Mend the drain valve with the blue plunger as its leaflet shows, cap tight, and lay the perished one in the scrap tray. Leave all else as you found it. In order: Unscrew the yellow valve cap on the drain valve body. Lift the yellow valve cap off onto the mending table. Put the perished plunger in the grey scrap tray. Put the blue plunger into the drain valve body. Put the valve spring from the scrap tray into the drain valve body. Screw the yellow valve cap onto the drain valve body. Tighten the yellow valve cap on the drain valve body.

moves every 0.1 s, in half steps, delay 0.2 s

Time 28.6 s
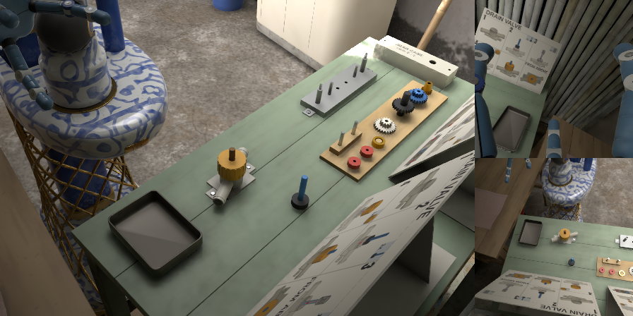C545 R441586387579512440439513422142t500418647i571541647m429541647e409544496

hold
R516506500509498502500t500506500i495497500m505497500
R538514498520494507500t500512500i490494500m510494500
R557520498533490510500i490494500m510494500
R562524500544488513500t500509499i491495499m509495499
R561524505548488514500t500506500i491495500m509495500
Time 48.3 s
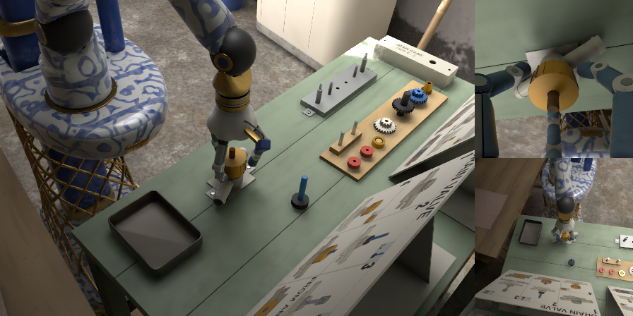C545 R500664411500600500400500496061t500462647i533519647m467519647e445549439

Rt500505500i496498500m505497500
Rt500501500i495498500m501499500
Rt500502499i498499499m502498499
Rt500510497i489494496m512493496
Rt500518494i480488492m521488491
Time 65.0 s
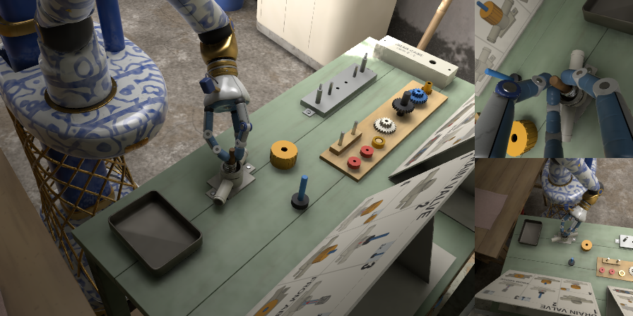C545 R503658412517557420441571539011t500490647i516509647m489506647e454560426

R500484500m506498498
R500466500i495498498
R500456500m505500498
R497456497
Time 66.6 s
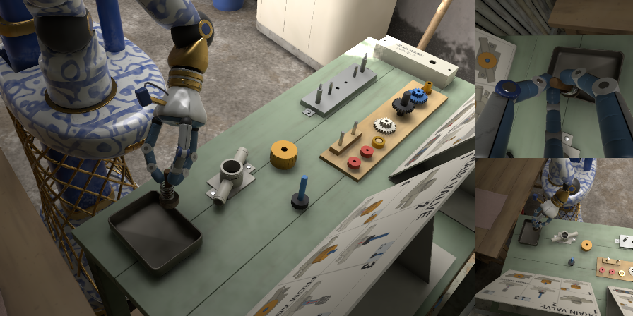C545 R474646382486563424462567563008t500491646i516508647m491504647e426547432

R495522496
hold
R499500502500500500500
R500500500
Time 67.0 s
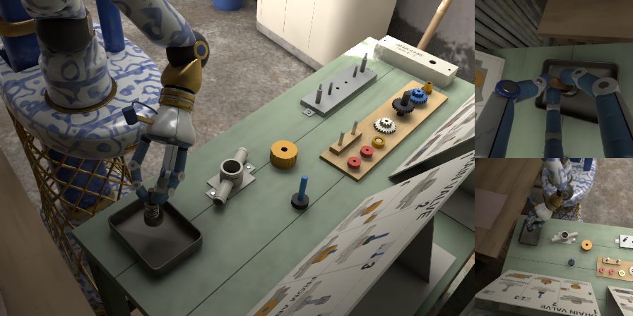C545 R469651378480563425466568565008t500491646i516508647m491504647e427551425

R500502500
R500514500
R500530500
R498534499
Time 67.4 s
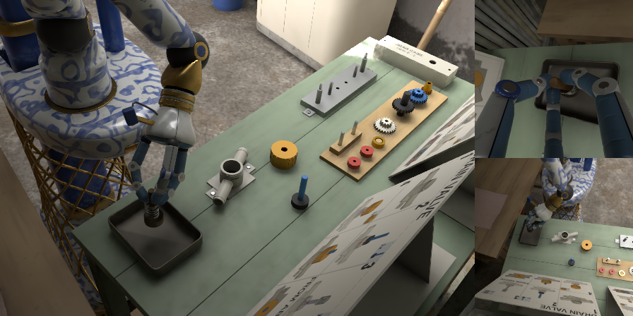C545 R469651378480563425466568565008t500491646i516508647m491504647e427551425

R500530500
R499524502
R499520502t500501500i495499498m504499498
R500512500i498499499m501500499
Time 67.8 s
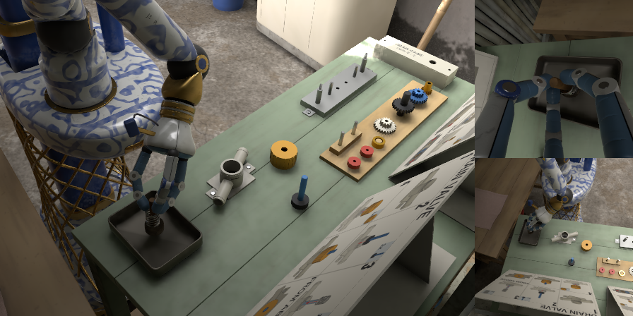C545 R469657378480563424465568565008t500491646i516508647m491504647e430555419

Rt500499500i501500500m499500500
Rt500498500i501500500m499501500
Rt500497500i502501500m498501500
Rt500497500i502501500m498502500
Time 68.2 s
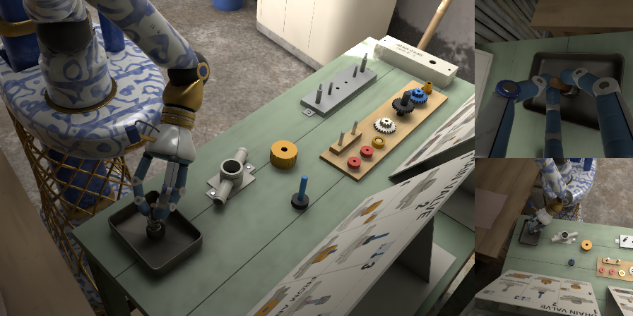C545 R469660378480563424465568565009t500491646i516508647m490504647e432557417

Rt500493500i504503500m494504500
Rt500488500i508506499m489507500
Rt500485500i510507499m487508500
Ri507505500m490507500
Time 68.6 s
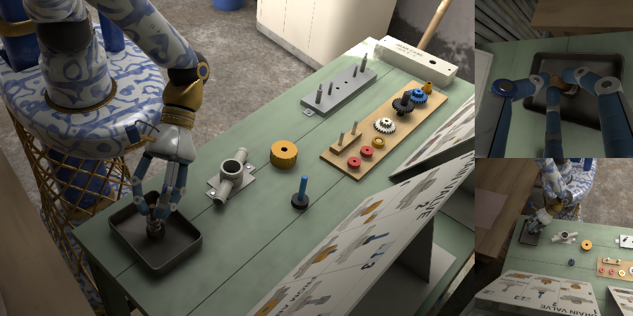C545 R469660378480563424465568565016t500487646i519509647m488506647e432557417

Ri503502500
R500496500i499500500
R500476500i498499500
R502456501i498499500
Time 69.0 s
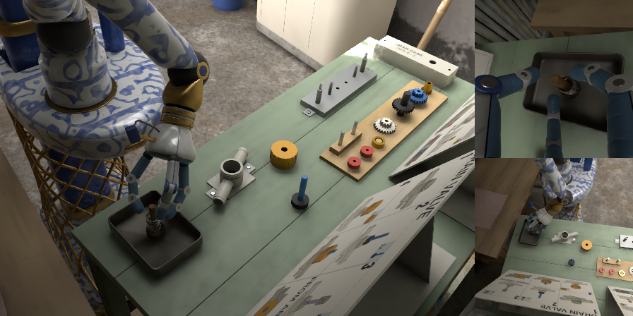C545 R469660378480563425465568565042t500472646i527515647m476514647e432557417

R507448504503500500500e475468542
R522450505507500498500t500502500i498499500m503498500e479476534
R543466511513500498500t500504500i495498500m504497500
R567484517518498497500
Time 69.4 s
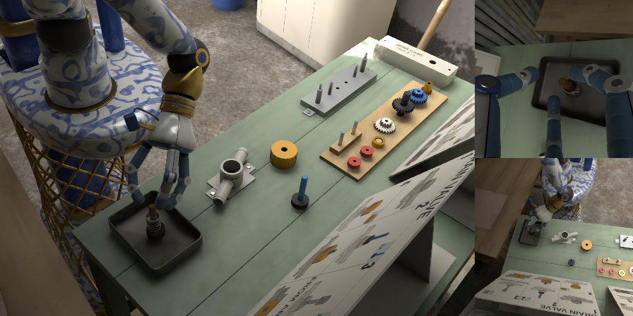C545 R469653378481563425466567566041t500472646i525514647m475514647e428552424

R586494523528498495500t500501500i498499499m502499499
R595496528535496493500t500503499i496497498m505497498
R597496527542494491500t500500501i499499499m502499499e517536452
R597496524545494491500t500503499i496498499m504498499e518544445
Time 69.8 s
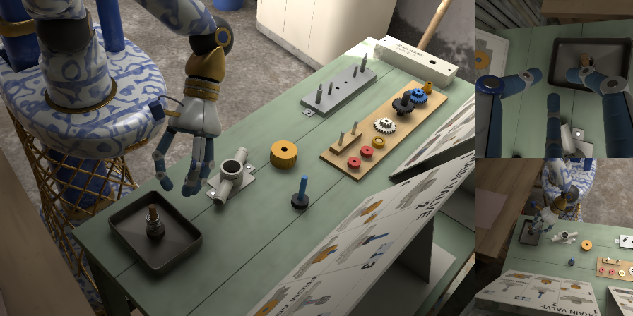C545 R483648382482574435467558574033t500475646i521513647m479512647e430552424

R596496523546496489500e525552445
R596496523546496489500t500501500i501500501m498501501
R596496523544494488500t500499501
R597498524542494488500
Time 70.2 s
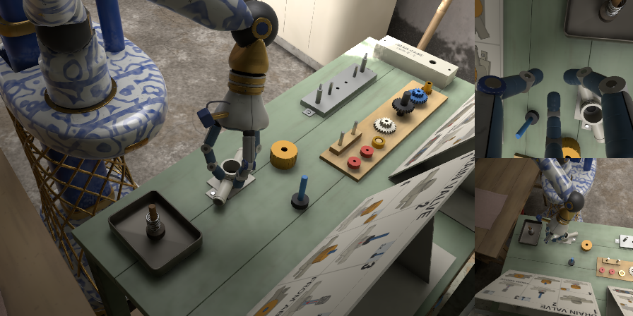C545 R504648388489591461467534588026t500477646i518511645m482510645e435561413

R593502523535496490500i501501501
R586506523528496492500
R564514517518498494500
R539520509510500495500
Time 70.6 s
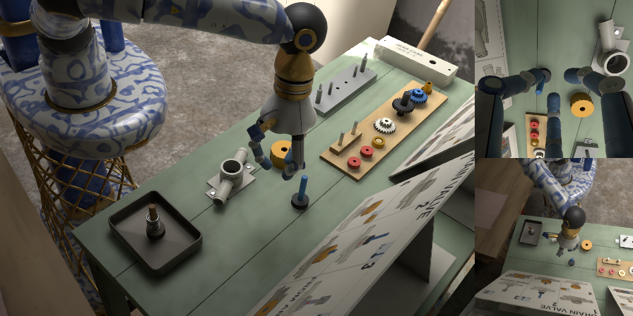C545 R524648394497599490466508594030t500476646i520511646m480511646e446574406

R517514504
R504506501501500498500
hold
hold
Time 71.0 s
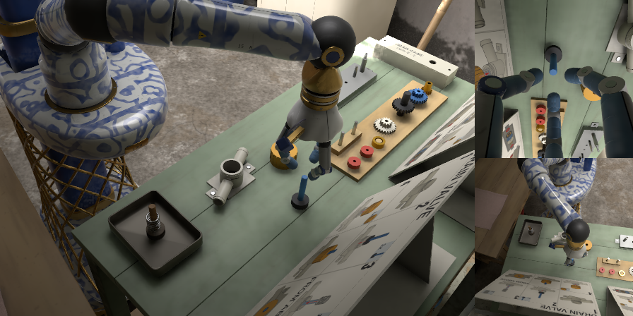C545 R534652397500600500465500594031t500476647i520512647m480511646e454581405

R498514496t500503500i497498500m502499500
R495530493t500505500i496497500m504498500e496516486
R497534495
R498532499t500502499i497498498m503499499
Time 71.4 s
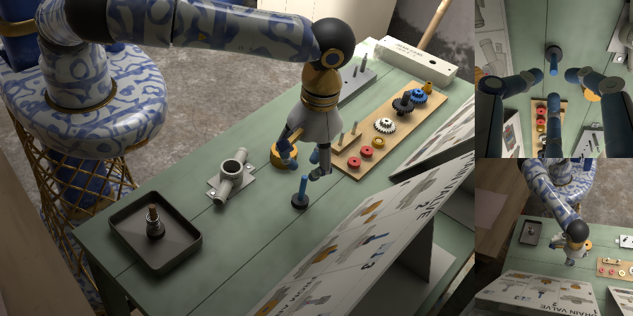C545 R534653397500600500465500594030t500477647i520512647m480511646e454581404

R502528501t500505498i492496497m507496497
R500522500t500503500i497499500m503498500
R498512499t500503501i498499501
Rt500502502i499499502m501499502
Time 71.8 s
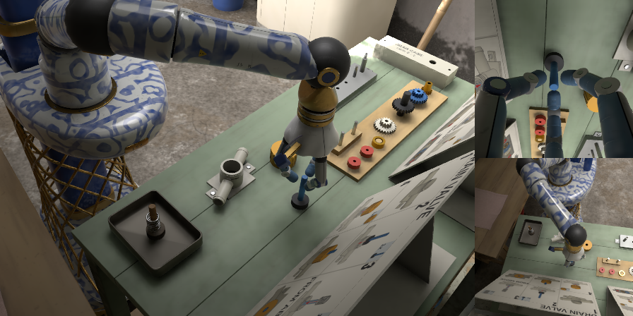C545 R534660396500600500465500594020t500482646i515508645m484509646e454585402

Rt500504501i497498501m503499501
Rt500505500i496498500m504498500
Rt500506500i495497500m505497500
Rt500506500i499499500m501500500
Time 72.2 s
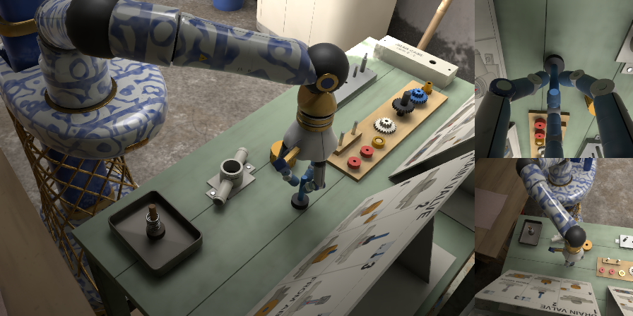C545 R534662396500600500465500594013t500486647i512507647m487507647e454585402

Rt500503498i495497497m504497497
Rt500506496i491495494m509495494
R500498500i490494494m510493494
R500480500t500506496i491495495m509495495
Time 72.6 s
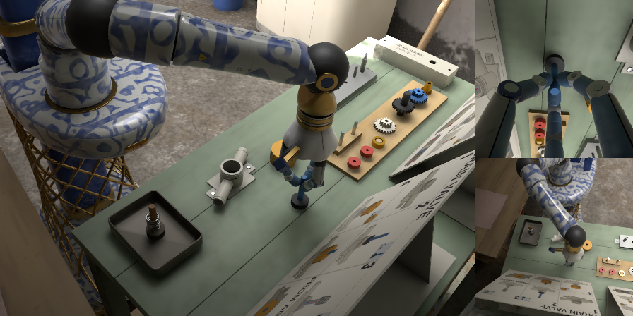C545 R534661396500600500465500594008t500490648i511506648m488507647e454585402

R499458502
R492442504
R485436506
R466450516
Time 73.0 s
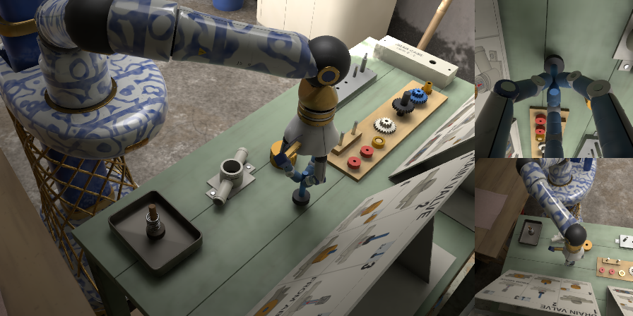C545 R534657396500600500465500594007t500489646i510505646m489506646e454583403

R442470525e444462498
R419486534e424460496
R405496541e414456503
R401500542e413454510
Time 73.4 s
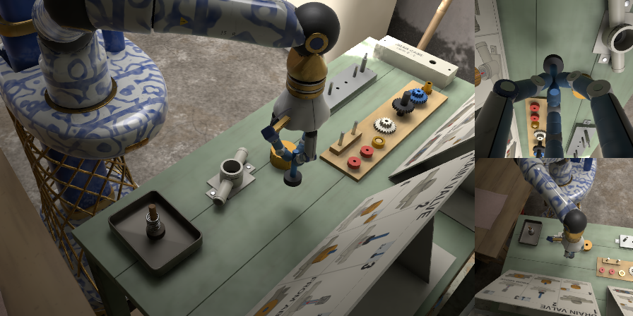C545 R527647399500600499465501594007t500489646i510505646m489506646e446575404

R408502538e423460514
R430510530e444476510
R454514521
R478510510
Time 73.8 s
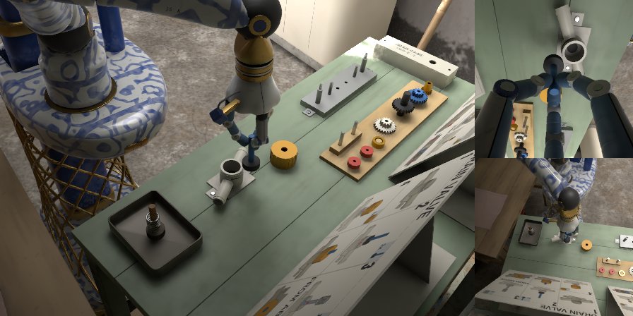C545 R507646408501600499465501594007t500489646i510505646m489506646e427565406

hold
hold
hold
R496506499
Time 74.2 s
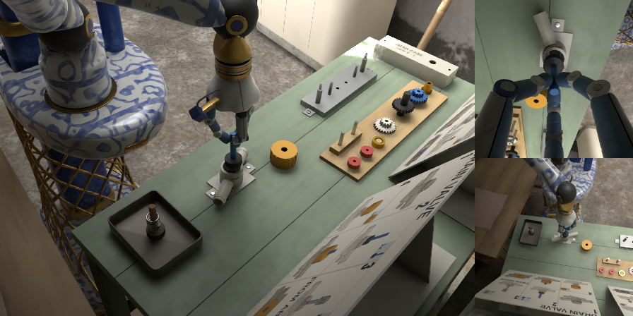C545 R501648411501600500465500594007t500489646i510505646m489506646e422564407

R494514498
R496518499
R497520500i491497496
R498524499
